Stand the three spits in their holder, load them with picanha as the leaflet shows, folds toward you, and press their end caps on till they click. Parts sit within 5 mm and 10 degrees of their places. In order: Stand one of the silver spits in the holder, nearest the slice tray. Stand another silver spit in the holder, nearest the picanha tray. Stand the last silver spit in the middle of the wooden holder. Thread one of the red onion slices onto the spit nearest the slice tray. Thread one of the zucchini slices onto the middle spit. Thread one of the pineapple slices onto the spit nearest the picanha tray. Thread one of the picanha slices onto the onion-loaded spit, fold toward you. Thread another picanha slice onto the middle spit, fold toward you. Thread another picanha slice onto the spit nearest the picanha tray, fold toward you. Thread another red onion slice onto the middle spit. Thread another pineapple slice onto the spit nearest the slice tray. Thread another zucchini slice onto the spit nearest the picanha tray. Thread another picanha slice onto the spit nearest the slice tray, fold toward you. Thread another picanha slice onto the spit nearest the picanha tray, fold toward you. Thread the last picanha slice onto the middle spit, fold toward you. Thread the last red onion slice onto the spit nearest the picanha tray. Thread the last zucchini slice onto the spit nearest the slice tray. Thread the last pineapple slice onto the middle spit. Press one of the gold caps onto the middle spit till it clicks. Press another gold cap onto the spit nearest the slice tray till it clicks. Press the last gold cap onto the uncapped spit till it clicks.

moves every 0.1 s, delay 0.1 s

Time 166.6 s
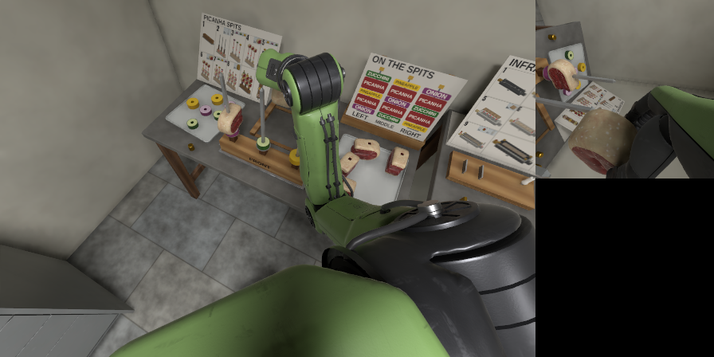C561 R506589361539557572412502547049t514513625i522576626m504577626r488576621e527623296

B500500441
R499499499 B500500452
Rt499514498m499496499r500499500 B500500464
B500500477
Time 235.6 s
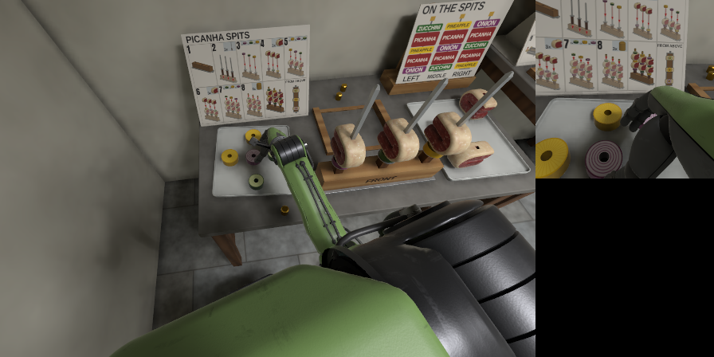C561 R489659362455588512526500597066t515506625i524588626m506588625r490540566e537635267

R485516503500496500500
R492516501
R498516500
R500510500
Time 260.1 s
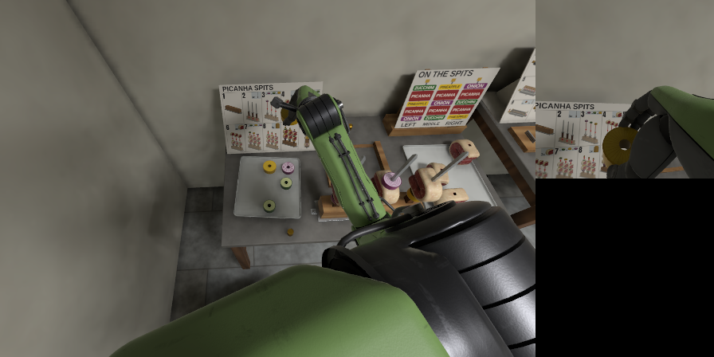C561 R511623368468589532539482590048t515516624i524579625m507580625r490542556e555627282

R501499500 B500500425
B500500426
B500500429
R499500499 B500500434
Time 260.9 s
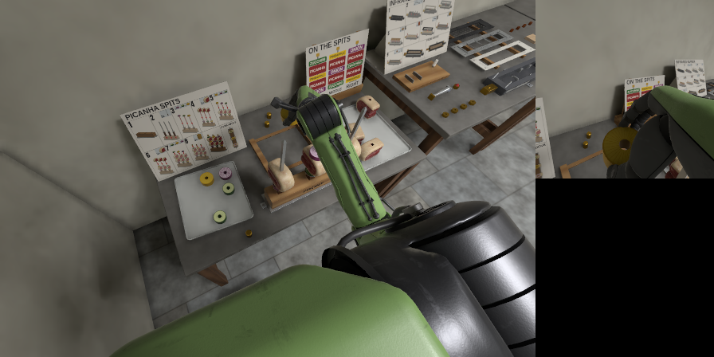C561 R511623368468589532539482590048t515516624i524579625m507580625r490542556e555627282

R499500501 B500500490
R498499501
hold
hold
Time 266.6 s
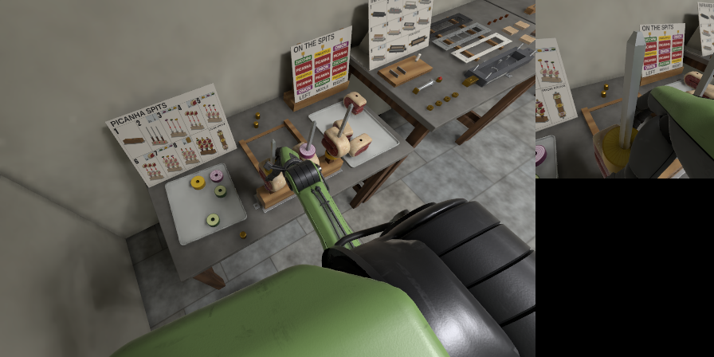C561 R499665349455588514530500595073t515503624i524590626m507591625r490540561e548635254

Rr500500504
hold
R504495499500501500500
R510486497500503500500
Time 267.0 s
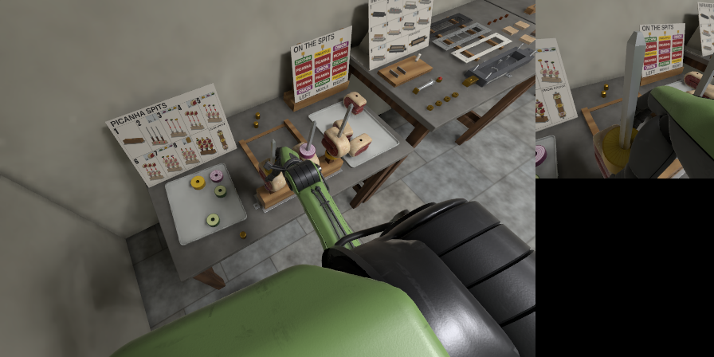C561 R499664349455588514530500595074t515502624i524591626m507591625r490540566e548635254

R515480492498506500500
R517477484494509501500
R513478472488513502500
R507481459481517504500
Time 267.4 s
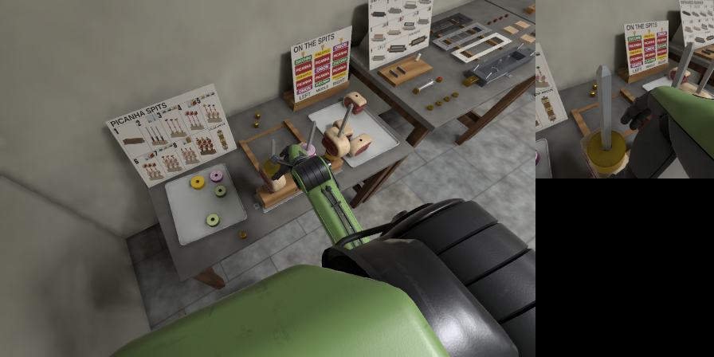C561 R506656344455588514540506591074t515502624i524591626m507591625r490540566e554633253

R503485455479518504500
R502489460482516503500
R501493473487511502500
R500497488
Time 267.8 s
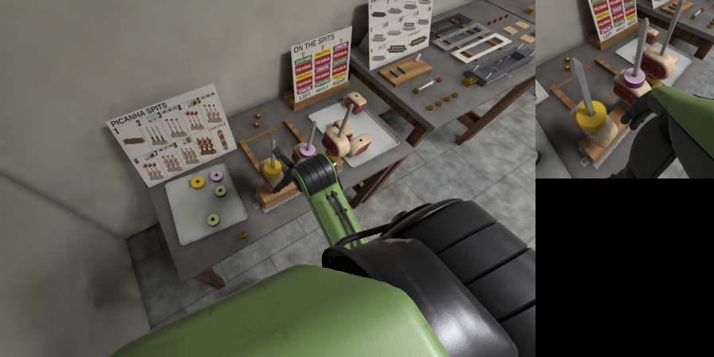C561 R508650327452588501560531574074t515502624i524591626m507591625r490540566e552634251

hold
hold
hold
hold
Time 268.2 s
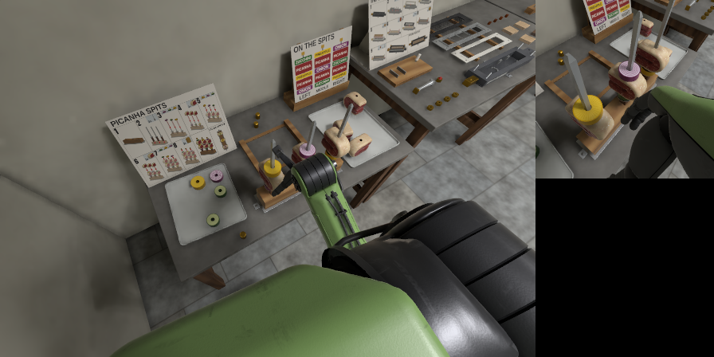C561 R508649325452588500561534572074t515502624i524591626m507591625r490540566e550634251

R500500500 B500500504
B500500517
B500500535
B500500551
R498500500 B500500561
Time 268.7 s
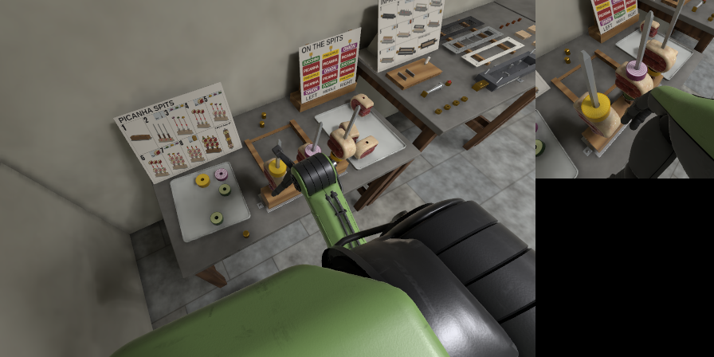C561 R508649325452588500561534572074t515502624i524591626m507591625r490540566e550634251

B500500564
B500500562
B500500553
B500500539
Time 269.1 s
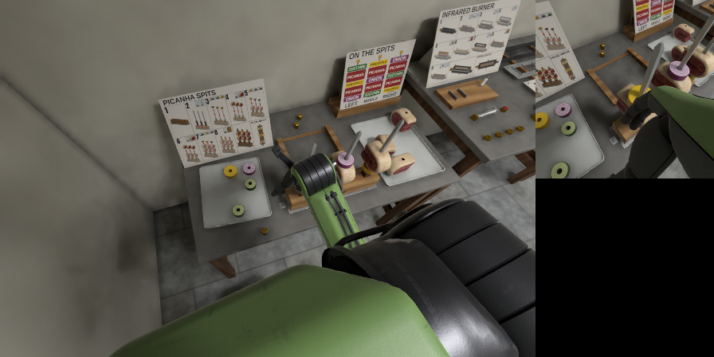C561 R508649325452588499561534572074t515502624i524591626m507591625r490540566e550634251

B500500521
R501500500
hold
hold
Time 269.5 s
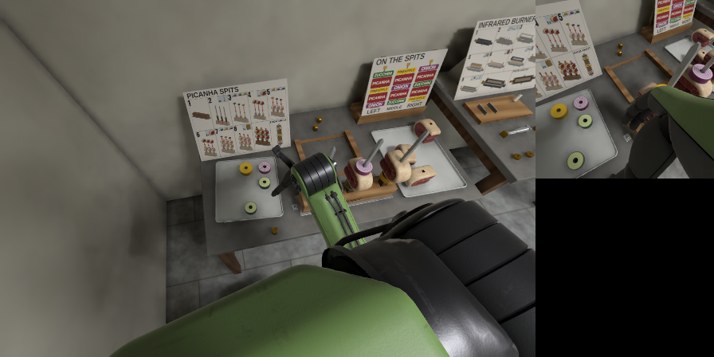C561 R508649325452588499561534572074t515502624i524591626m507591625r490540566e550634251

hold
hold
R497512510501498499500t500505500i500497500m500496500
R494525520502496499500t500506500i500496500m500495500
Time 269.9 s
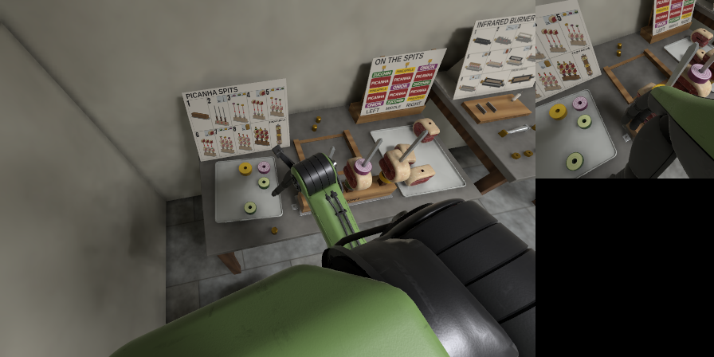C561 R508649325452588499561534572074t515502624i524591626m507591625r490540566e550634251

R491538530503493499500t500506500i500496500m500495500
R489548537505491499500t500502500i499500500m500499500
R489553540506491499500t500507500i500497500m499497500r500500499
R490555539508490499500t500502500i500499500m500499500r500501500
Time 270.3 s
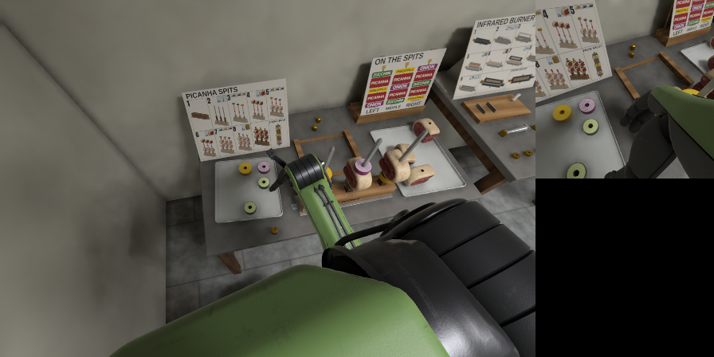C561 R504665337453588498554530579064t515508624i524587626m507586625r490540566e547635254

R492556538510490499500t500506500i500497500m500497500r500500499
R494556537512490499500t500497500i500499500m500501500r500500501
R496554533513490499500m500501500
R499550529513491499500m500501500
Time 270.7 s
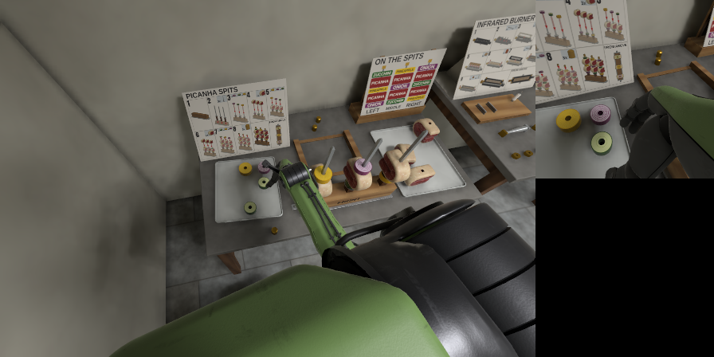C561 R500689354454589503541518589057t515512624i524585626m506584625r490540565e541635262

R501540522512493499500
R503529515510494499500
R503516508506497499500
hold
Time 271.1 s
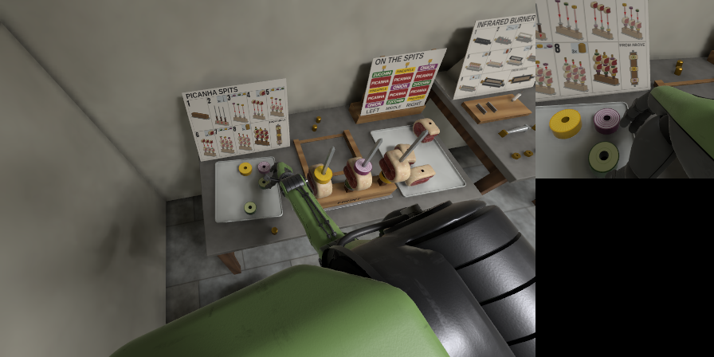C561 R499707363455588513530502595061t515509624i524585626m506585625r490540566e537634271

hold
hold
R495505503500499500500
R488511505500498500500
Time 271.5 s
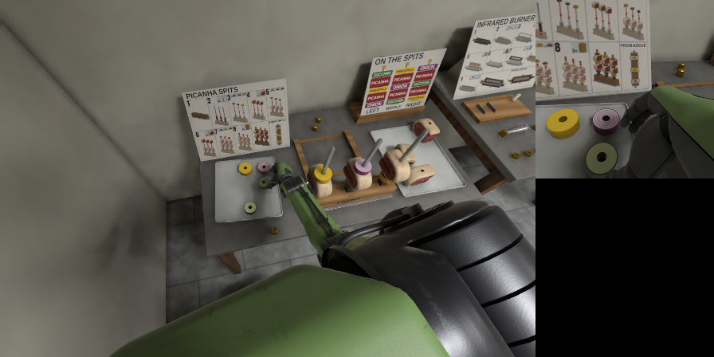C561 R499709364455588514530500596061t515509624i524585626m506585625r490540566e536633272

R483514505500497500500
R482515504500497500500
R488515502500498500500
R495515501
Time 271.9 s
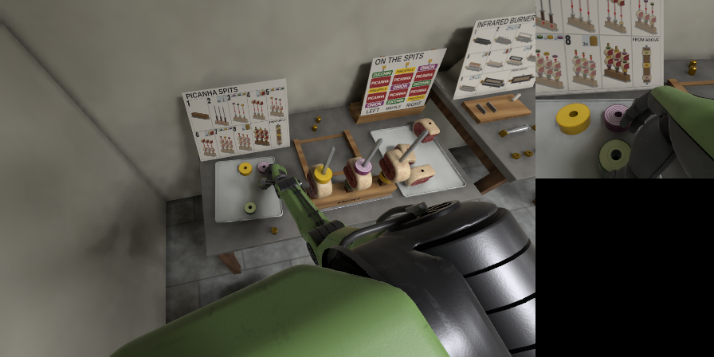C561 R493714366455588512526500597061t515509624i524585626m506585625r490540566e530631279

R499512500
R500508500
hold
R500501500
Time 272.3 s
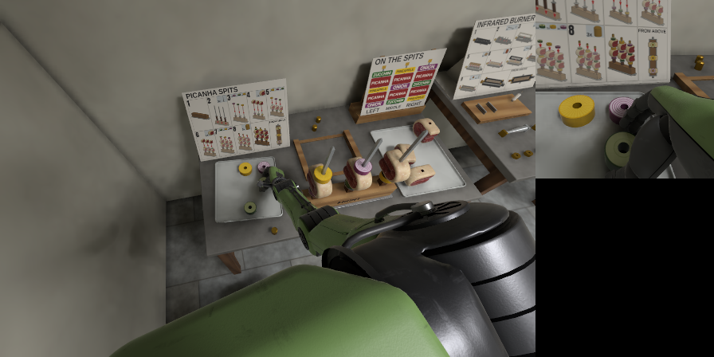C561 R491720366454588512525500597061t515509624i524585626m506585625r490540566e525628286

hold
hold
Rt500505500i500496500m500496500
Rt500512500i500489500m500488500
Rt500505500i500499500m500498500r500500499
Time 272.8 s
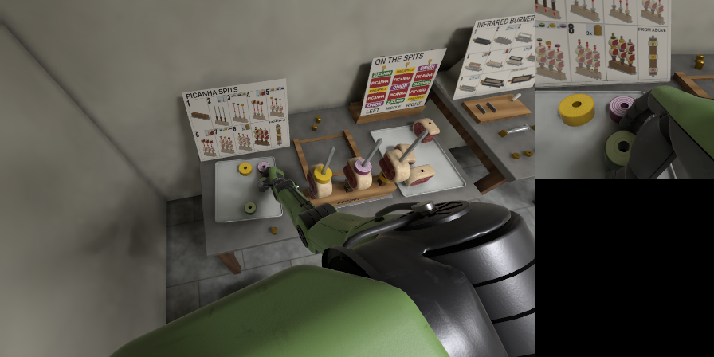C561 R491720366454588512525500597060t515509624i524584626m507584625r490540566e525628286

Rt500509499i500497499m500496499r500500497
Rt500509499i500496499m500497499
Rr500500497
Rm500495499r500500497
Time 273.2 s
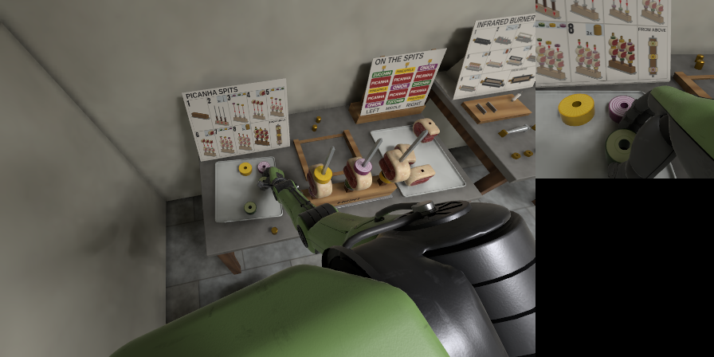C561 R492720366454588512525500597043t515520624i524578625m507578625r490540564e525628286

Rt500507499i499496500
R500499500m500495499r500500497
R500495500500499499500
R499489501t501508499r500501497
